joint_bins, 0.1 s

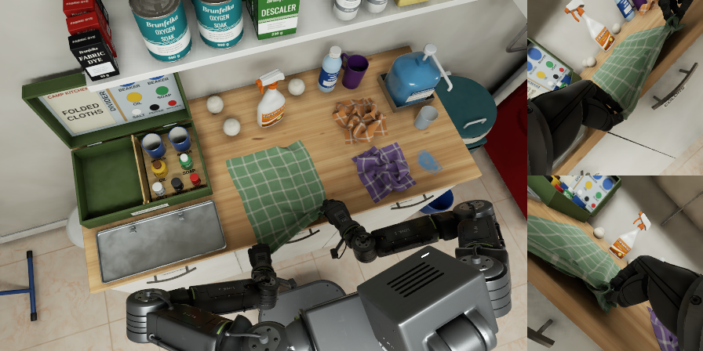R joints 33 44 -96 119 -36 -71 98, 390 -87 940, 43 8 -90, 89 16 43, 2, tips 12 32 105, 18 44 106, 3 48 106, -12 45 103, -25 45 93. L joints 50 53 -117 133 -19 -75 103, 313 143 935, 13 -2 -99, -98 17 -13, 0, tips 13 -36 103, 17 -48 107, 3 -39 104, -11 -44 103, -25 -45 93. Torso joints 901. Base. Camera 141 207 2077, 35 -12 -93, -29 -96 1

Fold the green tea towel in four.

128 128 128 128 128 128 128 117 129 125 128 127 130 128 128 132 127 129 130 128 128 128 128 128 128 128 128 128 128 128 119 128 131 128 128 125 127 128 128 128 130 129 128 128 128 128 128 128 128 128
